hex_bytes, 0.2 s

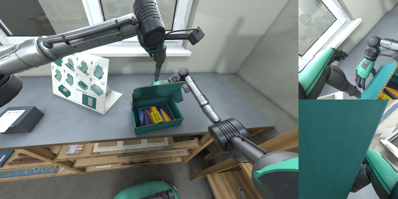R 37 430 422, -35 94 -4, -91 -35 -22, 80, tips 15 -1 124, 21 93 126, 4 94 125, -13 95 122, -27 96 107. L 47 206 382, 5 98 18, -21 18 -96, 96, tips 15 12 123, 21 -106 124, 4 -106 125, -12 -107 122, -28 -104 102. Base. Head -12 36. Camera 1258, 2 72 70, 100 -3 0

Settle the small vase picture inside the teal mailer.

82F7E07F78067E98412A480080080080080080080080080080080080080080080079D7E39718807C9712009800800800800800800800800800800800800800800800800800800800800
